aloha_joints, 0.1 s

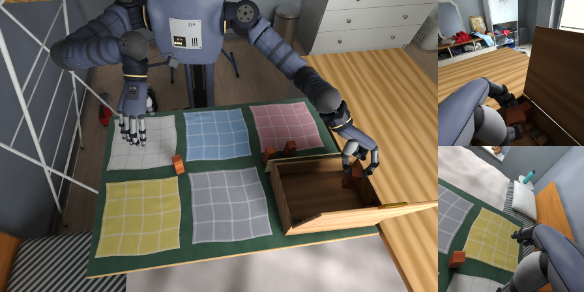R joints 92 21 -70 96 -122 98 -114, 580 -38 230, 0 0 -100, 100 0 0, 96, tips 15 -12 123, 21 106 124, 4 106 125, -13 107 122, -28 104 102. L joints 47 51 -16 85 12 -86 90, 644 574 182, 57 5 -82, -9 -99 -13, 25, tips 13 -26 124, 24 -66 125, 6 -66 125, -10 -43 56, -22 -42 51. Torso joints 578. Base. Camera 1029 219 799, -57 -5 -82, -10 100 0
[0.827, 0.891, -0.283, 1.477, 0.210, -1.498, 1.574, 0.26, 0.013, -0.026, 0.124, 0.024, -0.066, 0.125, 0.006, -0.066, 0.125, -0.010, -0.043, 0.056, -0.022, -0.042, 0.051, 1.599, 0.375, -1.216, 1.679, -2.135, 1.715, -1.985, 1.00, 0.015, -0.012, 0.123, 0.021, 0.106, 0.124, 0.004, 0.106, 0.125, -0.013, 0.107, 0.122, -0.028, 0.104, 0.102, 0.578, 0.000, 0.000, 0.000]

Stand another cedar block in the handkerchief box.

[0.935, 0.791, -0.351, 1.318, 0.068, -1.507, 1.644, 0.11, 0.015, -0.043, 0.119, 0.023, -0.059, 0.123, 0.006, -0.058, 0.122, -0.010, -0.043, 0.055, -0.022, -0.042, 0.051, 1.599, 0.375, -1.215, 1.677, -2.134, 1.714, -1.986, 1.00, 0.015, -0.012, 0.123, 0.021, 0.106, 0.124, 0.004, 0.106, 0.125, -0.013, 0.107, 0.122, -0.028, 0.104, 0.102, 0.578, 0.000, 0.000, 0.000]
